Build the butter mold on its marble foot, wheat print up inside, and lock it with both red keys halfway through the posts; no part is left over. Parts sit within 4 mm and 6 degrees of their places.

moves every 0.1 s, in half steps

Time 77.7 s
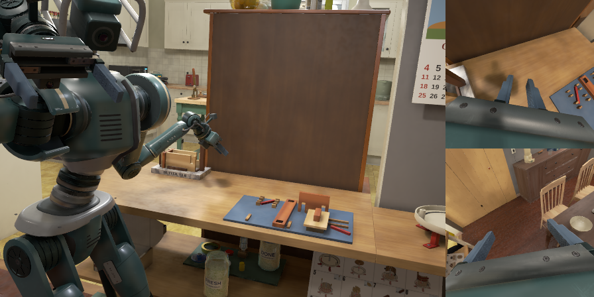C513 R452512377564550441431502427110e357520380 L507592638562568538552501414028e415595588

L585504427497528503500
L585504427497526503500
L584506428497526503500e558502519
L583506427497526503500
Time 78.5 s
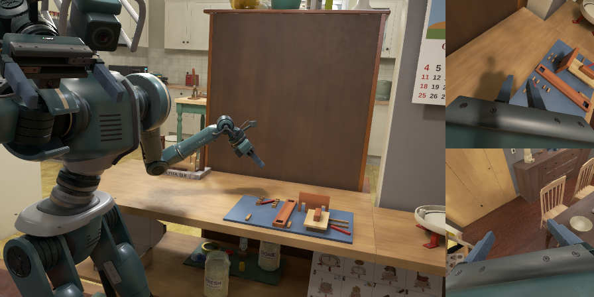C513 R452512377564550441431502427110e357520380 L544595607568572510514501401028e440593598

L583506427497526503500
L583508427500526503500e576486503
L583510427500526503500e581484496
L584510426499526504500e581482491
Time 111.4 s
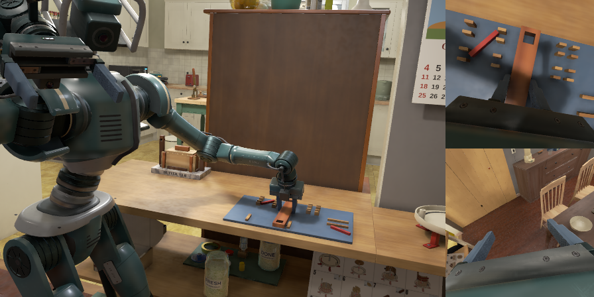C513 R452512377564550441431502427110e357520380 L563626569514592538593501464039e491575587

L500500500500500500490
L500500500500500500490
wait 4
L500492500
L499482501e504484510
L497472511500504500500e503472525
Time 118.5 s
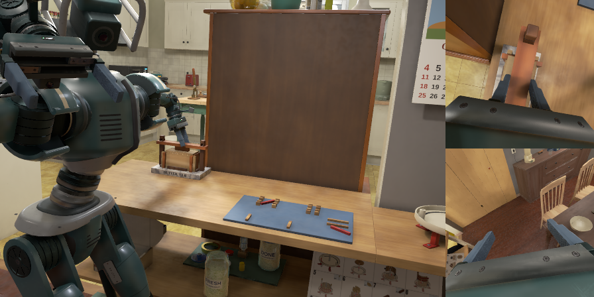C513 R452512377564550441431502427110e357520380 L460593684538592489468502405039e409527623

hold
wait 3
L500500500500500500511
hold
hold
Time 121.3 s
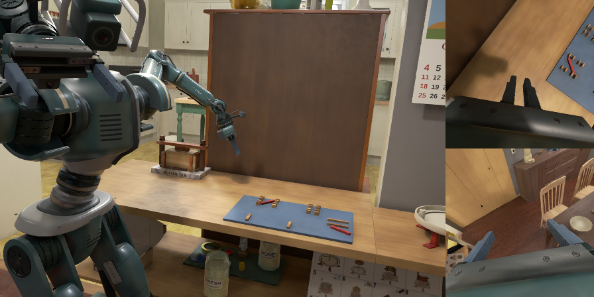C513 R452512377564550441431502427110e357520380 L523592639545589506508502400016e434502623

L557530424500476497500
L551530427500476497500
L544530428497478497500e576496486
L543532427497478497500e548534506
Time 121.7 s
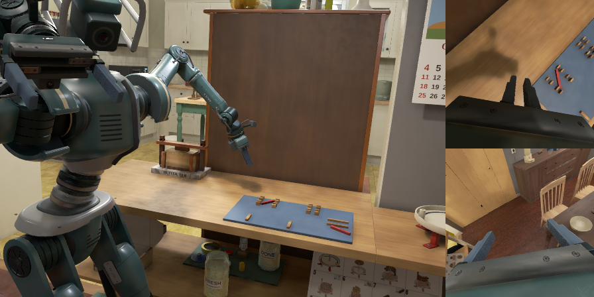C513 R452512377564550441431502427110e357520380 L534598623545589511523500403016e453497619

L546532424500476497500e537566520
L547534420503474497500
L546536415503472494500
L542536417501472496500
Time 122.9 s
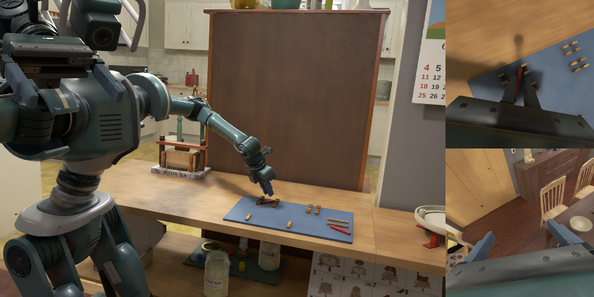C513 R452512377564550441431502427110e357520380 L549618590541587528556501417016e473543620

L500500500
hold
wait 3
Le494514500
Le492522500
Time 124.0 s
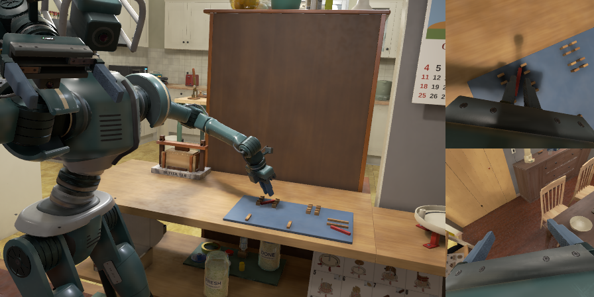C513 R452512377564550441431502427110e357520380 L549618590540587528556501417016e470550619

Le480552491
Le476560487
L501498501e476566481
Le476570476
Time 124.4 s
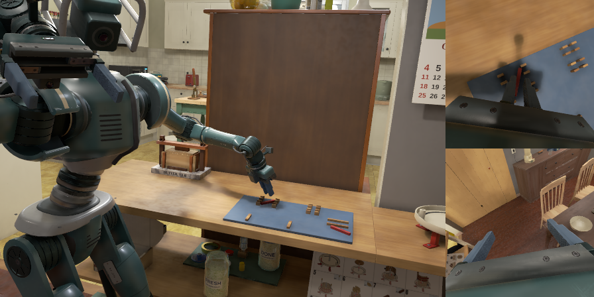C513 R452512377564550441431502427110e357520380 L549618590540587528556501417016e465563617

L500500500501500499500e478572469
L500500500e479566464
Le487542476
hold
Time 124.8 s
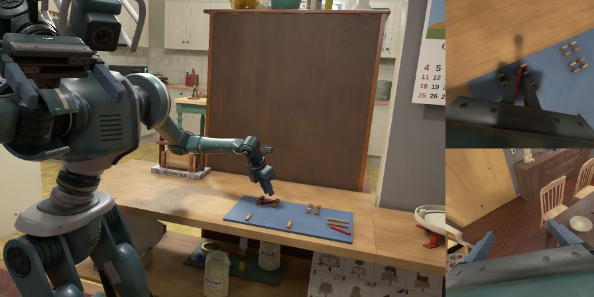C513 R452512377564550441431502427110e357520380 L549618590540587528556501417016e461576610

hold
hold
hold
L500506500
L500514500499498499500
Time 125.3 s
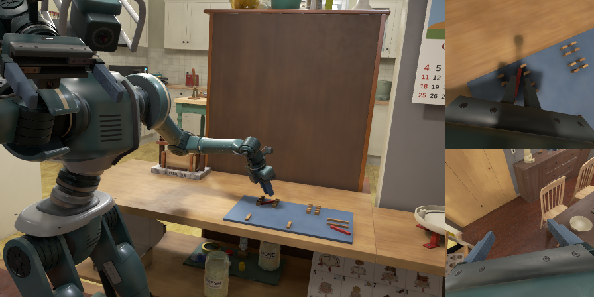C513 R452512377564550441431502427110e357520379 L549618590541587528556501417016e461576610

L500522500
L499528501
L500528500
L500522500
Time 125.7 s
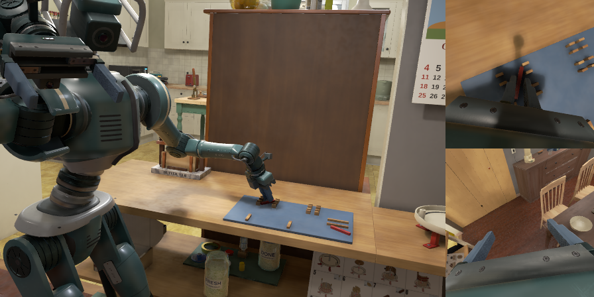C513 R452512377564550441431502427110e357520379 L549624590541587528557500418016e460578609

L500516500
L500512500
hold
hold
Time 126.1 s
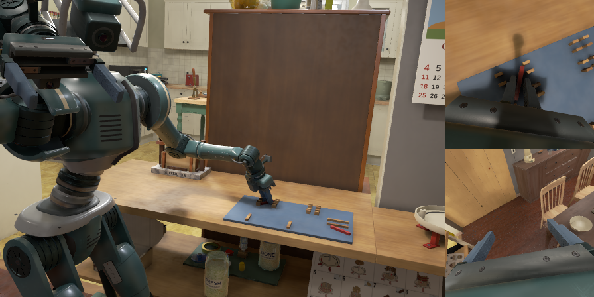C513 R452512377564550441431502427110e357520379 L549626590541587528557500418016e460579609

L500498500500500500484
hold
L500500500
hold
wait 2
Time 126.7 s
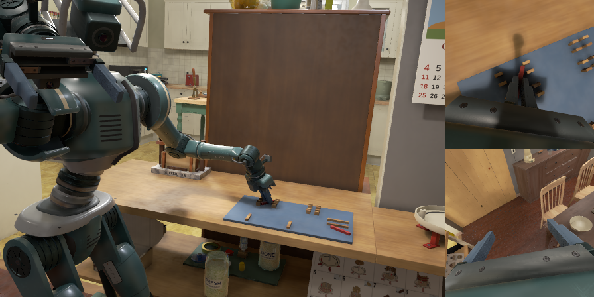C513 R452512377564550441431502427110e357520379 L549626590541587528557500418008e460579609

L500494500
L500484500
L500472508
L498466518
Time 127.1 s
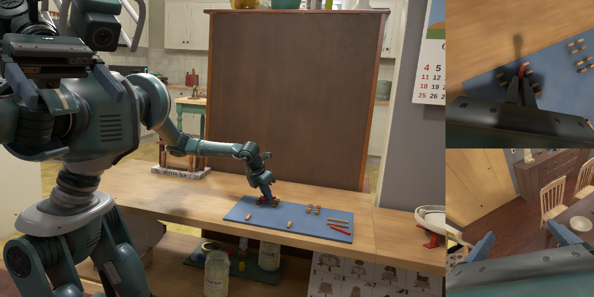C513 R452512377564550441431502427110e357520379 L549622591541587528557500418008e460577610

L495468541
L487474561
L480480579
L470486589
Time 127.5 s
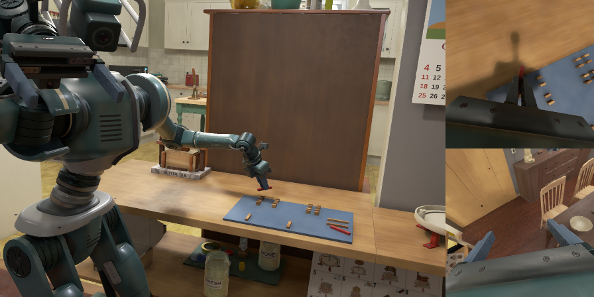C513 R452512377564550441431502427110e357520379 L546616605541587528557500417008e455571616

L456492592
L444498589
L434500582
L423502573
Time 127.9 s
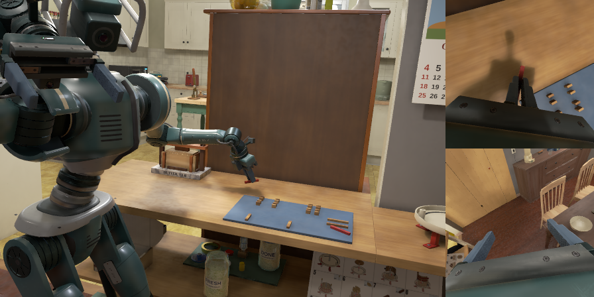C513 R452512377564550441431502427110e357520380 L533615624541587528557500418008e438570618

L413504563
L409508553
L405512543
L404514533e408510461
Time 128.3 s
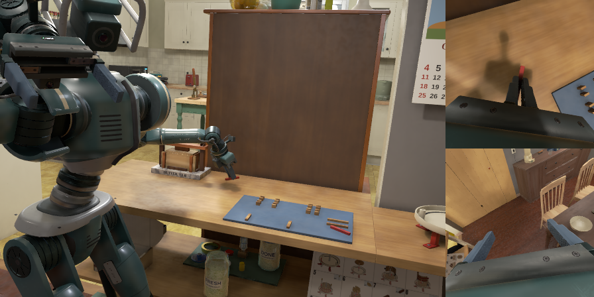C513 R452512377564550441431502427110e357520379 L512617635541587528557500418008e418571614

L411516526e420522450
L422522518e435528443
L441526511e455528449
L458526505e468520462
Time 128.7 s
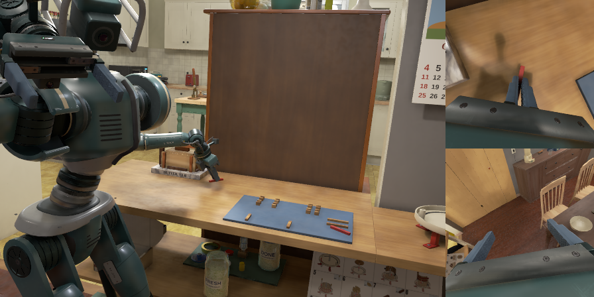C513 R452512377564550441431502427110e357520380 L497622638541587529557500418008e403576603

L475522503
L487518501
L497512500
hold
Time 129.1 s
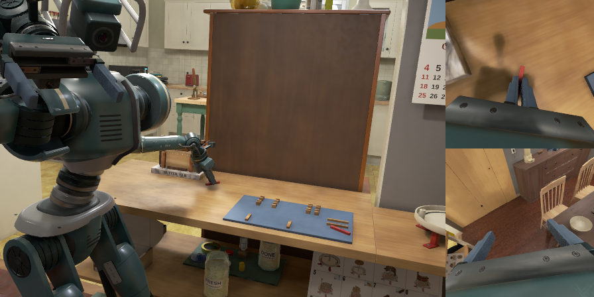C513 R452512377564550441431502427110e357520380 L494625639541586529557500418008e400578600

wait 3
L500502500
L500506500
L500510500
L500510500
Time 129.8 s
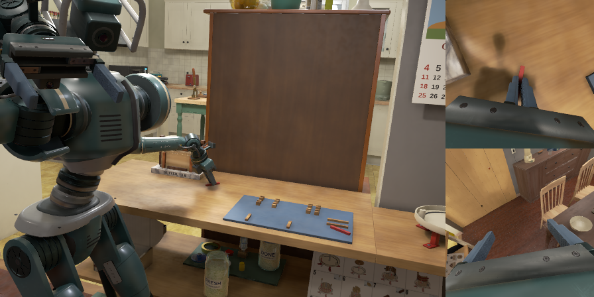C513 R452512377564550441431502427110e357520380 L494626639541587529557500418008e401578599

L499510499
L499508499
L500506500
L500500500
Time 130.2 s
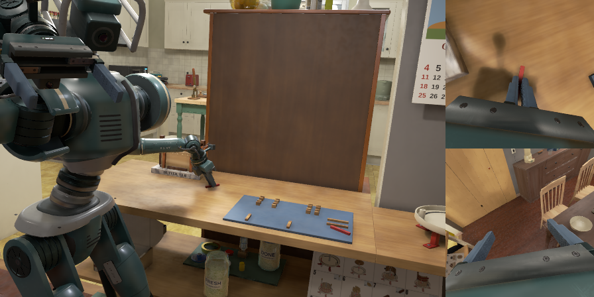C513 R452512377564550441431502427110e357520380 L494627638541587529557500418008e401579599

hold
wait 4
L501500501500500500511
hold
hold
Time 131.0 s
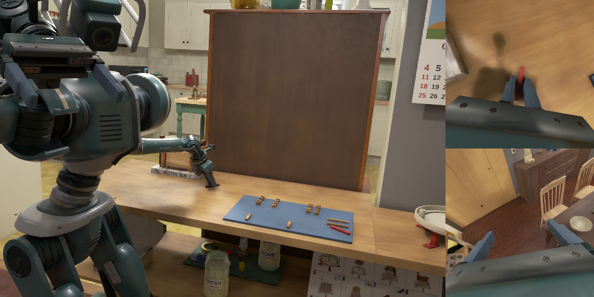C513 R452512377564550441431502427110e357520380 L494627639541587529557500418019e401579599

hold
hold
L500494500
L500488500
L497478497503500497500
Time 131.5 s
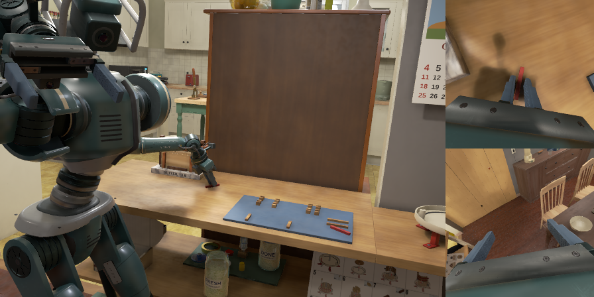C513 R452512377564550441431502427110e357520380 L494626639541587529557500418019e401578599

L496472496506500494506
L492474494510500487500
L487480493513502482500e466516452
L486486491514502480500e469530432
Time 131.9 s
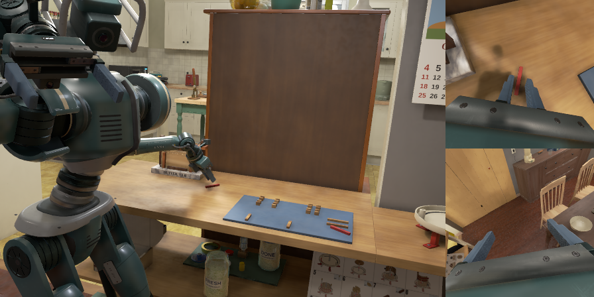C513 R452512377564550441431502427110e357520379 L492621637550579535556501417025e395579594

L489490491513500482500e475530432
L490494493511500483500
L492496494509500486500
L493498496506500492500
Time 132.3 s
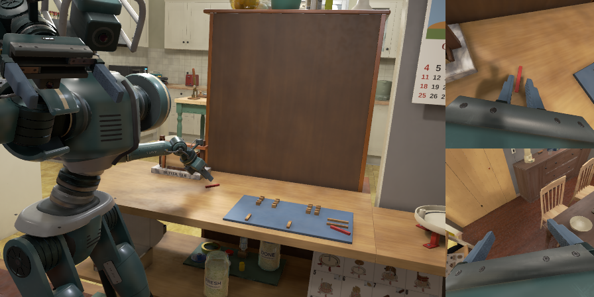C513 R452512377564550441431502427110e357520380 L490619635558570541556501417025e390583582

L496498496504500496500e497512475
L499500499503500497500e500512480
Le500506492
hold
hold
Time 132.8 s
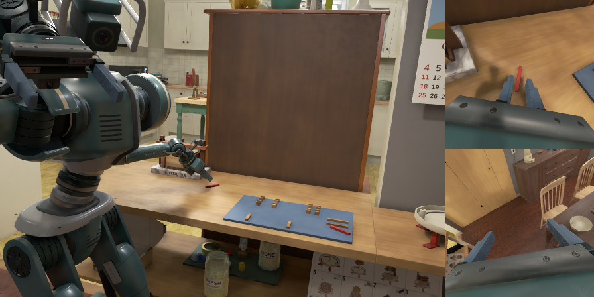C513 R452512377564550441431502427110e357520379 L489619635559569542556502417025e390585578

hold
L500506500
L500512500
L500520500
L499526499499498499500
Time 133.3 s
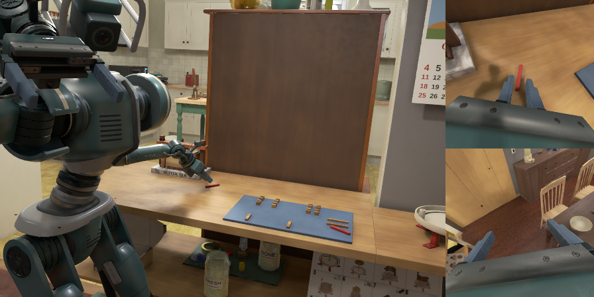C513 R452512377564550441431502427110e357520379 L489622635559569542556502417025e390586577

L499526499
L500524500500500500500
L500516500
L500510500
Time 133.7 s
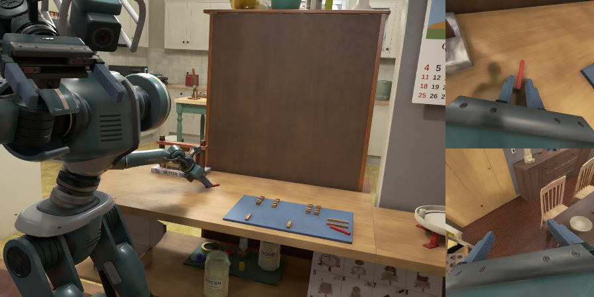C513 R452512377564550441431502427110e357520379 L489626635559569542557501418025e391587575

hold
L500502500
L500500500500500500475
hold
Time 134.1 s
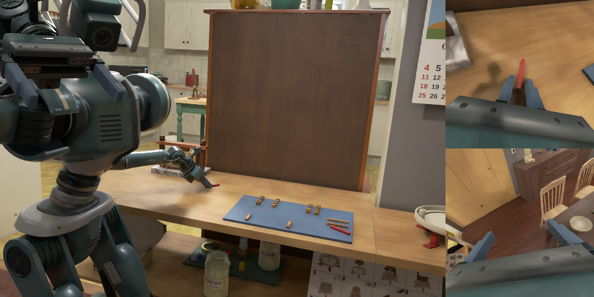C513 R452512377564550441431502427110e357520379 L489627635559569542557501418025e391587575

hold
hold
hold
hold
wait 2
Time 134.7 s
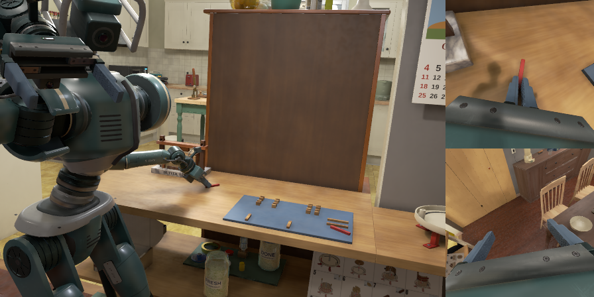C513 R452512377564550441431502427110e357520379 L489627635559569542557501418008e391587575

L500494500
L500484500
L500470500
L500458500
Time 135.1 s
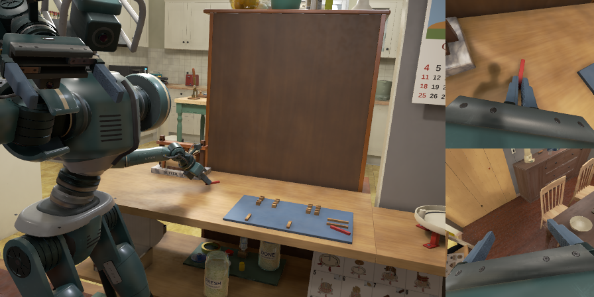C513 R452512377564550441431502427110e357520379 L489624635559569542557501418008e391587576

L500444503
L499432504
L494418511500498500500e498484527
L489410520500496500500e504488524
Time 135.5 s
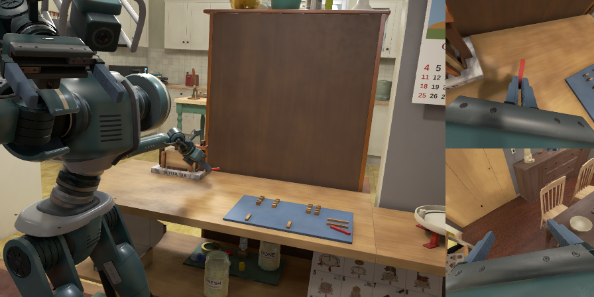C513 R452512377564550441431502427110e357520379 L488606637559568543558501418008e390583581

L481408535500494500500e505486531
L473412549500490500500e513494530
L463422559500488500500e508490528
L454430568500486500500e513492524
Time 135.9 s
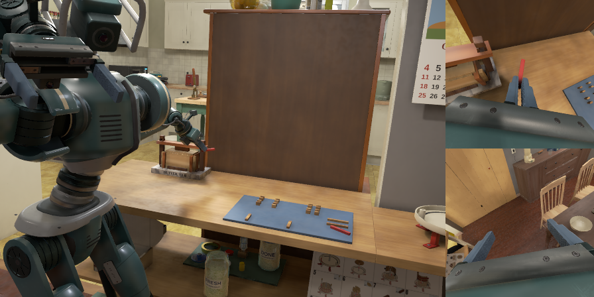C513 R452512377564550441431502427110e357520379 L482588648556569547564501423008e391581587

L444442575503484500500e513498518
L439452577501480499500e506492517
L432460576500478500500e497486514
L426466573501478501500e507498510
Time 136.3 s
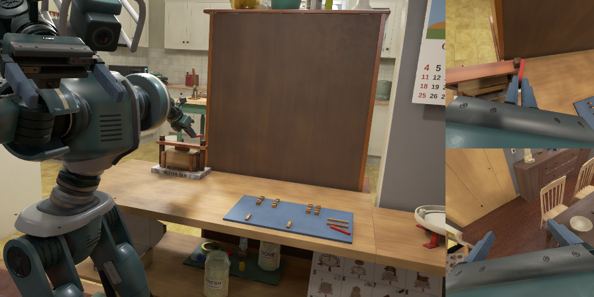C513 R452512377564550441431502427110e357520380 L468577664549568554574501433008e393579591

L415476567501476501500e504504501
L408482560500474500500e493498496
L401486547500472500500e479490487
L397492535500472500500
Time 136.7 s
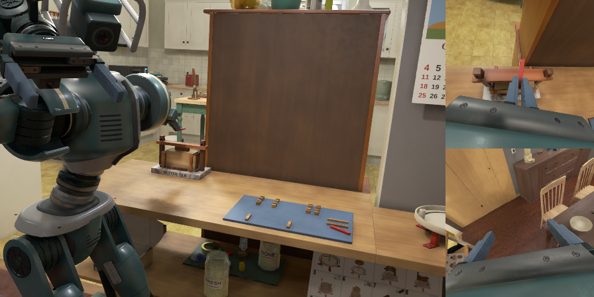C513 R452512377564550441431502427110e357520379 L448574675538568563585500448008e391578590

L394502520501472501500
L398514508501472501500
L415530497500478500500
L436542492500484500500
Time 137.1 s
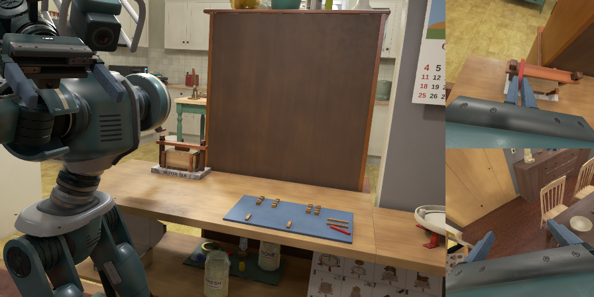C513 R452512377564550441431502427110e357520379 L427578676526568569593501464008e386579582

L463548494500490500500
L486546497
L496536499
L499522499e510514490
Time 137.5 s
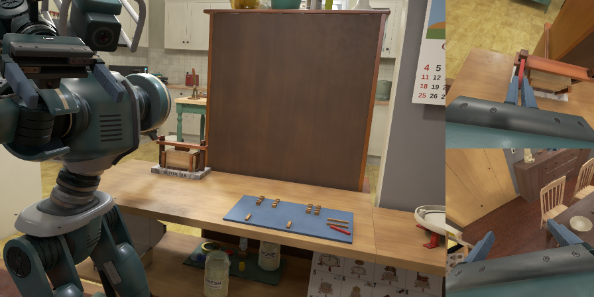C513 R452512377564550441431502427110e357520379 L424586676524568570594501467008e386583575

L500510500
L500504500
hold
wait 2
L501502501
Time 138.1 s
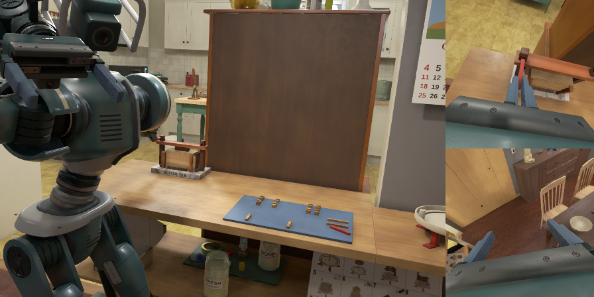C513 R452512377564550441431502427110e357520380 L424587676524568570594501467008e387584574

L503506503
L503508506
L503510506
L503508506
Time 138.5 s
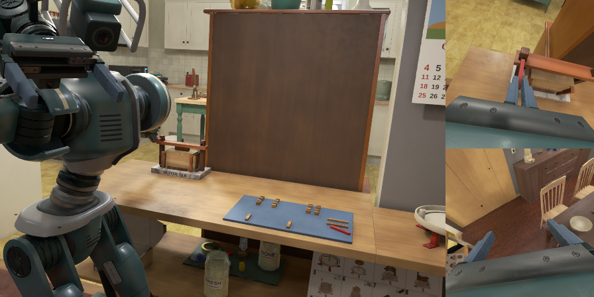C513 R452512377564550441431502427110e357520380 L424589677524568570594501467008e388584575

L503504509
L504502510501500501500
L506500511
L506500511
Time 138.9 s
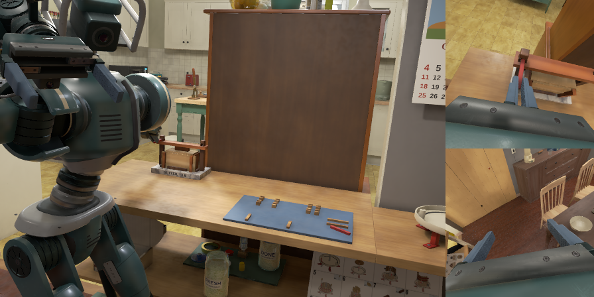C513 R452512377564550441431502427110e357520380 L425590679523568570594502467008e389585576

L503500511
L503500511
L503500511
L504500510
